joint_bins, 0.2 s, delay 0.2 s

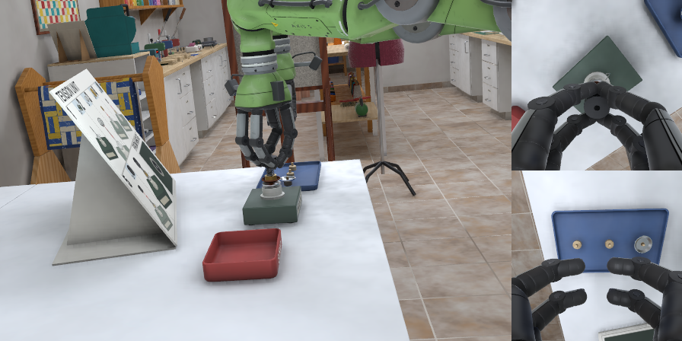R joints 23 -8 83 31 130 135 17, 499 -375 1020, 0 0 -100, 0 100 0, 20, tips 18 -18 130, 18 18 130, -18 18 130, -18 -19 131. L joints -37 18 72 6 141 117 -135, 502 -121 1008, 0 0 -100, -68 -73 0, 0, tips 19 6 146, 18 -7 146, -18 -6 146, -18 7 146. Torso joints 810. Base. Camera 357 984 1262, 15 -96 -24, -99 -13 -10

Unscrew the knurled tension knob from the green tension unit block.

128 128 128 128 128 128 128 41 128 128 128 128 128 128 128 128 128 128 128 128 128 128 118 144 122 137 207 0 128 128 128 128 128 128 128 128 128 128 128 128 128 128 128 128
